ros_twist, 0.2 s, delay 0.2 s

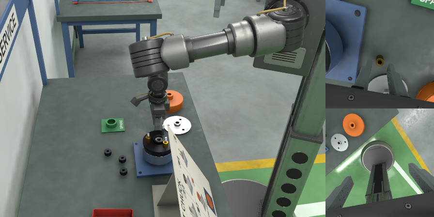R 300 -101 410, 0 0 -100, 0 -100 0, 110. L 438 227 47, 0 0 -100, 43 -90 0, 30. Base. Camera 130 1256 957, 21 -76 -61, -96 -29 3

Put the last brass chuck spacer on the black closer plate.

right_twist: {linear: {x: 0.000, y: 0.000, z: 0.000}, angular: {x: 0.00, y: 0.00, z: 0.00}}
right_gripper: {position: 0.110}
left_twist: {linear: {x: -0.001, y: 0.001, z: -0.026}, angular: {x: 0.00, y: 0.00, z: 0.00}}
left_gripper: {position: 0.030}
cmd_vel: {linear: {x: 0.000, y: 0.000}, angular: {z: 0.00}}
